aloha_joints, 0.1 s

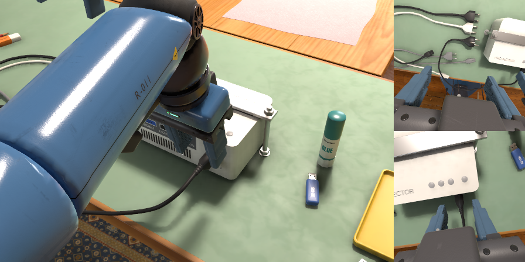R joints -15 1 87 -4 -75 15, 461 -123 82, 25 0 -97, 0 -100 0, 45. L joints -12 17 93 0 -111 12, 501 125 225, 0 0 -100, 0 -100 0, 94. Torso joints 833. Camera 133 -348 476, 61 42 -67, 55 -84 -3
[-0.203, 0.296, 1.627, 0.004, -1.938, 0.205, 1.00, -0.263, 0.010, 1.526, -0.065, -1.305, 0.268, 0.48, 0.833]

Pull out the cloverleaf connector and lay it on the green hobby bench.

[-0.202, 0.296, 1.626, 0.004, -1.938, 0.205, 1.00, -0.260, 0.037, 1.432, -0.069, -1.240, 0.270, 0.42, 0.833]
